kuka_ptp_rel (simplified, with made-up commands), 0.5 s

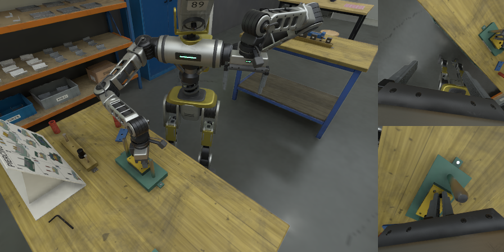R joints 67 22 -72 78 -112 94 127, 505 -101 73, 0 0 -100, 97 26 0, 8. L joints -22 133 49 107 133 -94 45, 354 238 390, 0 0 -100, 0 -100 0, 110. Torso joints 479. Base. Camera 1007 169 776, -73 -13 -67, -19 98 1

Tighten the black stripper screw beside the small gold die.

R: PTP_REL {A1 -2.12, A2 -0.89, A3 3.58, A4 -0.37, A5 -2.68, A6 2.07, A7 33.62}
R: GRIP(0.4)
L: PTP_REL {A1 -0.07, A2 0.02, A3 -0.02, A4 -0.08, A5 -0.02, A6 0.01, A7 -0.06}
